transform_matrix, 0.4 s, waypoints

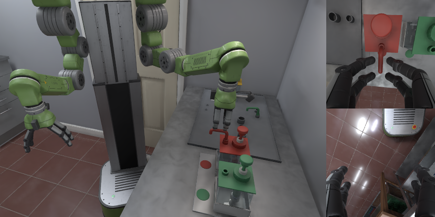R 373 -266 956, 0 0 -100, 0 100 0, 126, tips 18 -74 147, 18 74 147, -18 74 147, -18 -74 147. L 498 374 1031, -4 1 -100, 89 -45 -4, 21, tips 18 18 146, 18 -18 146, -18 -18 147, -18 18 147. Base. Camera 1026 46 1454, -84 18 -52, 21 98 -1
right matrix: -1.000 0.000 -0.002 0.373 0.000 1.000 0.000 -0.266 0.002 0.000 -1.000 0.956; gripper: 0.126; thumb: 0.018 -0.074 0.147; index: 0.018 0.074 0.147; middle: -0.018 0.074 0.147; ring: -0.018 -0.074 0.147
left matrix: 0.448 0.893 -0.038 0.498 0.894 -0.448 0.012 0.374 -0.007 -0.039 -0.999 1.031; gripper: 0.021; thumb: 0.018 0.018 0.146; index: 0.018 -0.018 0.146; middle: -0.018 -0.018 0.147; ring: -0.018 0.018 0.147
base: 0.000 0.000 0.000

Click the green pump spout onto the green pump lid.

right matrix: -1.000 0.000 -0.001 0.374 0.000 1.000 0.000 -0.266 0.001 0.000 -1.000 0.956
left matrix: 0.454 0.891 0.018 0.475 0.887 -0.453 0.085 0.402 0.084 -0.023 -0.996 1.045; gripper: 0.022; thumb: 0.018 0.019 0.146; index: 0.018 -0.019 0.146; middle: -0.018 -0.018 0.146; ring: -0.018 0.019 0.147
